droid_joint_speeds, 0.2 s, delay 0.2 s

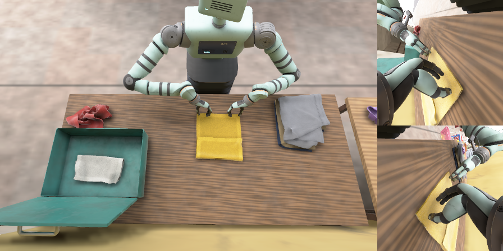R joints 58 57 -65 135 57 -62 13, 397 -61 35, 42 -1 -91, 2 100 0, 35, tips 13 16 105, 18 63 106, 4 64 105. L joints 26 49 -27 134 79 -80 -17, 400 126 35, 42 0 -91, 2 100 1, 35, tips 12 -16 105, 18 -63 106, 3 -64 105. Torso joints 183. Base. Camera 854 -129 1135, -33 -1 -94, -1 100 -1

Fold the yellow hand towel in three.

[-0.08, 0.01, 0.00, 0.00, -0.10, 0.10, -0.09, 0.56, 0.000, 0.000, 0.000, 0.000, 0.000, 0.000, 0.000, 0.000, 0.000, -0.04, -0.04, -0.02, 0.00, -0.10, 0.03, -0.05, 0.57, 0.000, 0.000, 0.000, 0.000, 0.000, 0.000, 0.000, 0.000, 0.000, 0.000, 0.000, 0.000, 0.00]
